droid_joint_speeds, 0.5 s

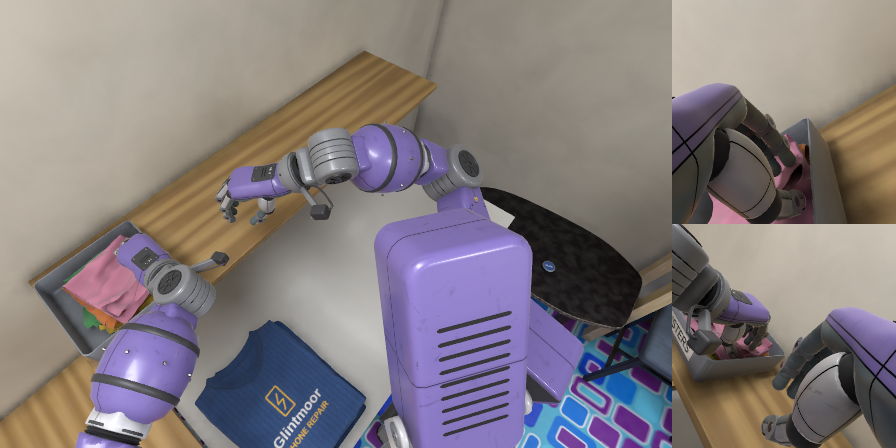R joints 129 44 -68 105 84 -67 29, 528 -55 1288, 27 22 -94, 74 57 35, 24, tips 15 27 124, 21 66 125, 4 67 125, -12 67 122. L joints 136 35 -103 99 42 -67 83, 662 103 1190, 49 3 -87, -87 -6 -49, 22, tips 15 -28 124, 21 -65 125, 4 -65 125, -13 -66 122. Torso joints 451. Base. Camera 157 121 1826, 36 -42 -83, -76 -65 0

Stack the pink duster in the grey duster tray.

[0.00, 0.00, 0.00, 0.00, 0.00, 0.00, 0.00, 0.75, 0.000, 0.000, 0.000, 0.000, 0.000, 0.000, 0.000, 0.000, 0.000, 0.000, 0.000, 0.000, -0.03, -0.04, 0.01, -0.12, 0.00, 0.06, -0.05, 0.77, 0.000, 0.000, 0.000, 0.000, 0.000, 0.000, 0.000, 0.000, 0.000, 0.000, 0.000, 0.000, 0.000, 0.000, 0.000, 0.000]
